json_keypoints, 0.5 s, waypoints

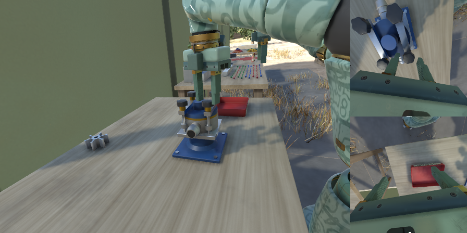R 399 -243 213, 0 0 -100, 0 100 0, 110. L 582 226 175, 0 -1 -100, -83 56 0, 44. Base. Camera 517 686 309, 30 -88 -36, -95 -28 -11
{"right": {"points": [399.4, -243.5, 333.5, 399.2, -308.5, 213.5, 399.1, -178.5, 213.5]}, "left": {"points": [582.4, 227.8, 295.4, 555.7, 244.3, 175.2, 608.5, 208.3, 175.5]}, "base": [0.0, 0.0, 0.000]}

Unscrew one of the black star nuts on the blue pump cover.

{"right": {"points": [399.1, -243.7, 333.6, 398.9, -308.7, 213.6, 398.9, -178.7, 213.6]}, "left": {"points": [582.4, 229.1, 280.7, 571.6, 228.7, 160.7, 591.8, 225.3, 160.7]}}
